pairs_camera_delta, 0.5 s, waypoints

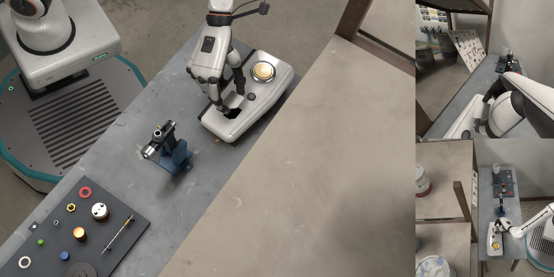R 62 -101 1284, 34 66 67, -57 71 -41, 30, tips 22 30 177, 22 98 178, 9 63 92, -15 59 82, -31 59 74. Camera 1198, 5 -45 -89

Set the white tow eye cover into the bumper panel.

position x=+5 y=+18 z=+2 rotation rx=-0.7 ry=+0.7 rz=+0.1 grip=-15 thumb thumb_x=+1 thumb_y=+8 thumb_z=-1 index index_x=+1 index_y=-7 index_z=-1 middle middle_x=+0 middle_y=+0 middle_z=+0 ring ring_x=+0 ring_y=+0 ring_z=+0 little little_x=+1 little_y=+0 little_z=+0
